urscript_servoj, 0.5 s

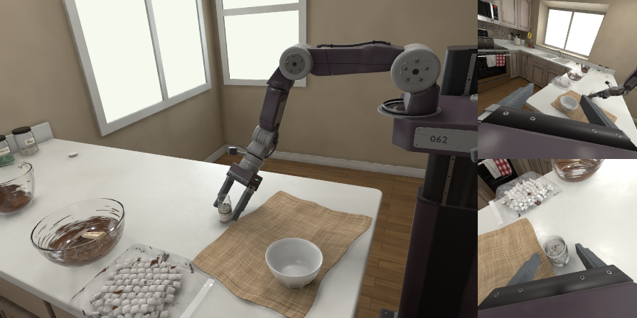R joints 84 79 84 103 35 26, 258 -658 43, 60 -30 -74, -45 -89 -1, 85. L joints 1 35 146 114 76 -1, 388 -39 346, 41 -88 -25, -91 -42 0, 110. Torso joints 893. Camera 988 -177 613, -79 -45 -42, -46 88 -8
servoj([1.4653, 1.3752, 1.4668, 1.7894, 0.6152, 0.4514]) # right
rq_move(58) # right
servoj([0.0221, 0.6023, 2.5495, 1.9895, 1.3262, -0.0143]) # left
rq_move(0) # left
set_torso([0.893])

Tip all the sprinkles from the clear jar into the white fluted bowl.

servoj([1.4463, 1.4160, 1.4128, 1.7995, 0.6050, 0.4654]) # right
